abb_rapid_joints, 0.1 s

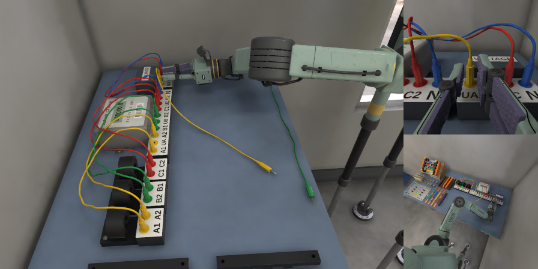R joints 15 103 120 104 -11 -89 58, 693 -509 74, 92 -38 -8, -38 -93 0, 18. Torso joints 620. Base. Camera 924 365 617, -26 -69 -68, -91 41 -6
MoveAbsJ [15.2,102.9,120.2,104.5,-11.2,-89.4,57.8], vmax, fine, tool0;
g_MoveTo 17.8;
Set_torso [619.8];
Set_base [0.0,0.0,0.0];

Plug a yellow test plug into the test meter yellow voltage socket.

MoveAbsJ [12.4,106.2,118.3,110.1,-11.7,-89.0,56.7], vmax, fine, tool0;
Set_torso [620.8];
Set_base [-0.1,0.2,0.0];
